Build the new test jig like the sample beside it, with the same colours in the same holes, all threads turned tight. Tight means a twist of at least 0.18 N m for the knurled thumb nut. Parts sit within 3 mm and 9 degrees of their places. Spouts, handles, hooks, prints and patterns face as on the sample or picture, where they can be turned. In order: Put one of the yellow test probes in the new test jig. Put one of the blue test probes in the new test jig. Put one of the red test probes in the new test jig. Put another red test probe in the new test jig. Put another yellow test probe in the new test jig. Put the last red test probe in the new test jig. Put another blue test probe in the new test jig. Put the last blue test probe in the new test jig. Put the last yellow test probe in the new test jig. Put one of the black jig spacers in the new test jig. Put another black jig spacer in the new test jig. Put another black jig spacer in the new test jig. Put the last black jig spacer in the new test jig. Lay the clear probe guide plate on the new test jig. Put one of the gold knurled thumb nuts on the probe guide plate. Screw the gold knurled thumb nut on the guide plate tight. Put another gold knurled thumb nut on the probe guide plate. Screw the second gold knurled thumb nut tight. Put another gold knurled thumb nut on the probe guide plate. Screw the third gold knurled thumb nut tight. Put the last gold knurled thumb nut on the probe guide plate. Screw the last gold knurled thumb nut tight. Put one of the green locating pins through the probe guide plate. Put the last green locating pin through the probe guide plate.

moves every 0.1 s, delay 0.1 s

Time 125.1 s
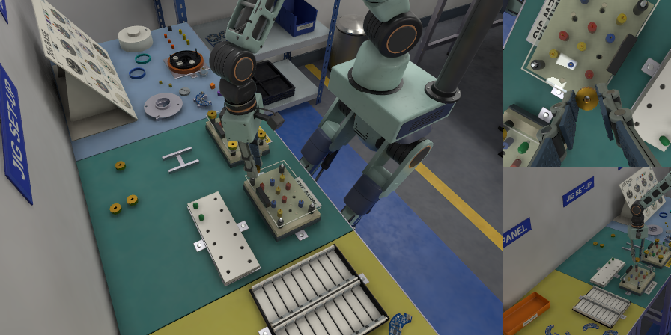C550 R501659390515599495469500405025e536530440

R499500500
hold
R499501501
R498507502
R496514503
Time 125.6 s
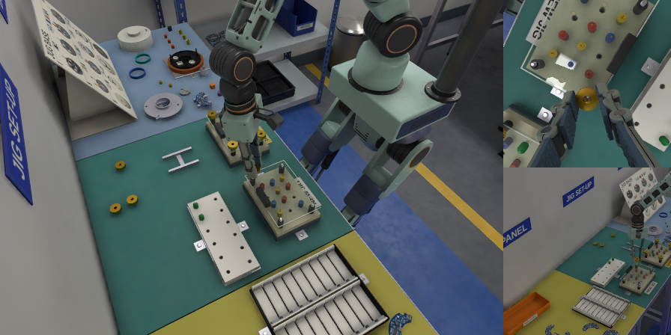C550 R501659390515599495469500405025e536531440

R496515502
R498511500500503500500
R500505500500518500500
R499503501502534502500
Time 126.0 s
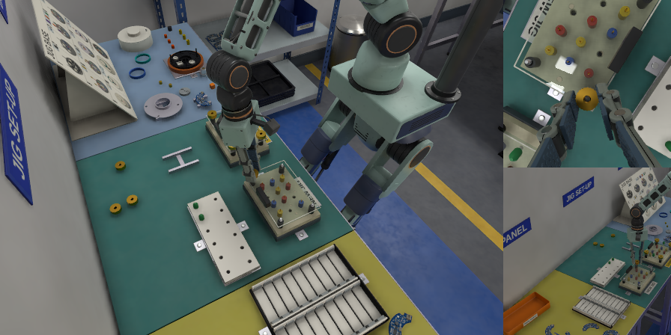C550 R500664391517598494468499405025e532534440

R499503502501542501500
R499503502501543501500
R499504502502543500500
R499504502502544500500
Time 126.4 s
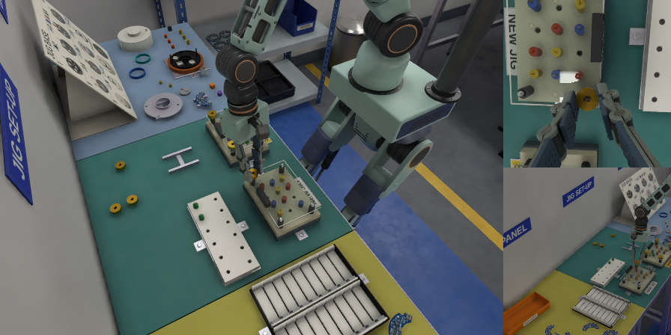C550 R500664391510599486423499437025e537530439

R500504502502544500500
R500504502502543500500
R500504502501543499500
R500504502501544499500
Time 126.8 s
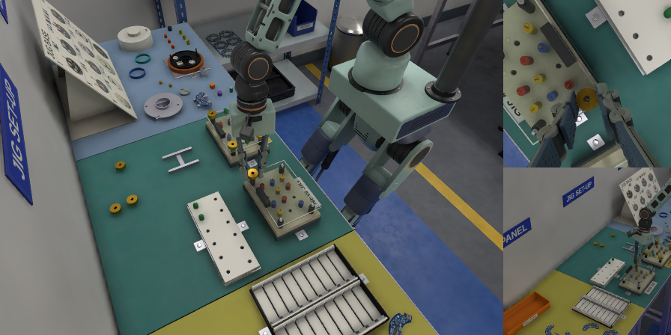C550 R500664391500599483400499495025e544527435

R500504502501544499500
R501504502501540499500
R500504502501526499500
hold
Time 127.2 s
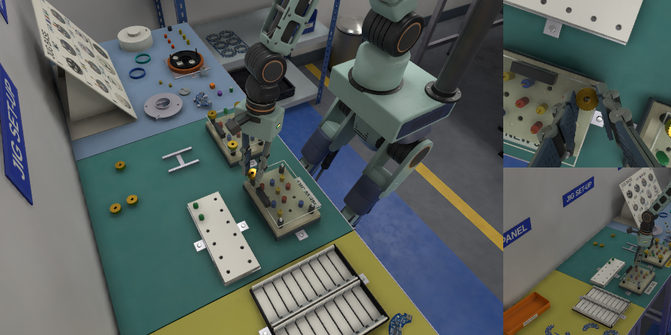C550 R500664391490599486416500555025e551525429

hold
hold
R500504502501500499512
hold
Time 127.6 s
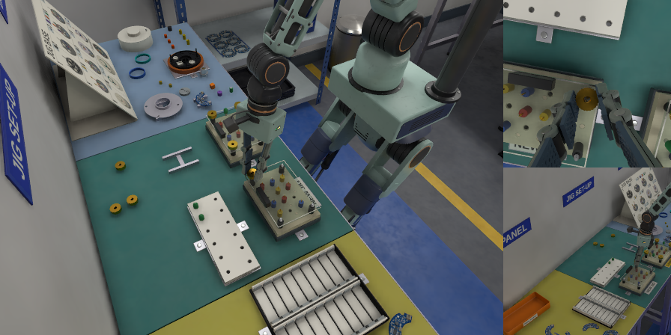C550 R500664391490599486421500561025e552525428

hold
hold
R501499500501494500500
R500500500501482500500
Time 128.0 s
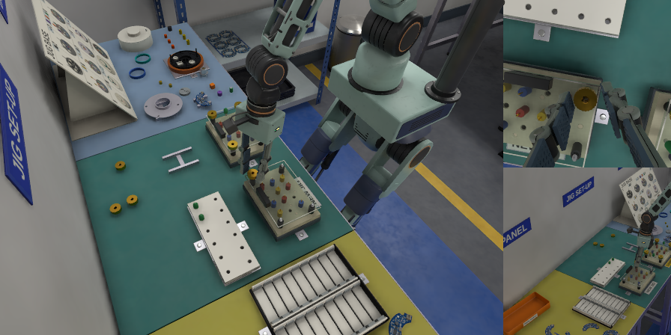C550 R500665391491599487421500561037e551525428

R500500499501468499500
R500500500502456499500
R500500499503448500500
R501500499503445500500
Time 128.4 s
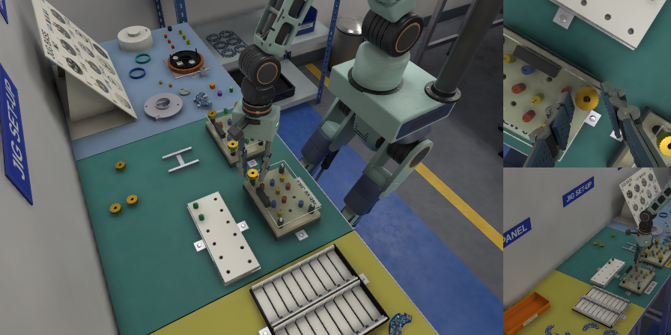C550 R500665391497599487402500522037e547526431

R500500500503446500500e487506505
R500500500502446501500
R500500499502446502500
R499500500502446503500
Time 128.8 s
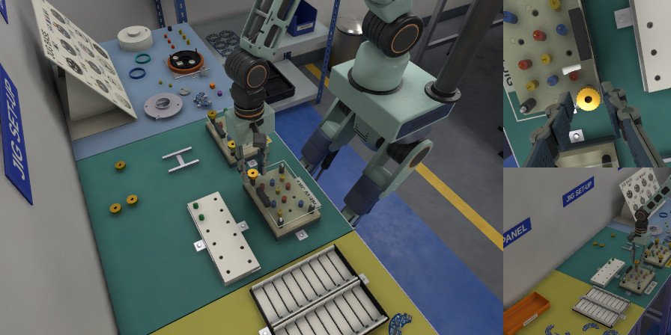C550 R501665391505600493417500444037e541529434

R500500500501446503500
R500500500500446503500
R500500500500446503500
R500500499500446503500
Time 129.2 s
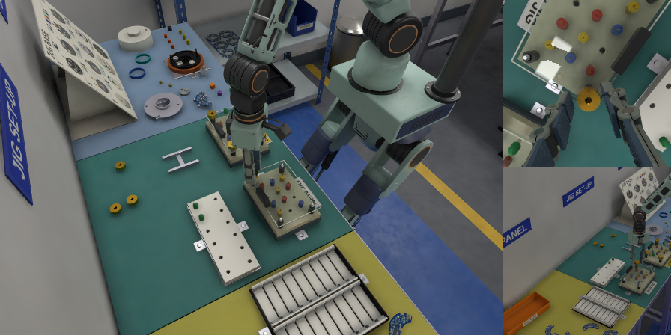C550 R500665391504600499484500401037e537531437

R499500499499452503500
R499500500499464502500
R500500500499478501463
R500500500500490501500
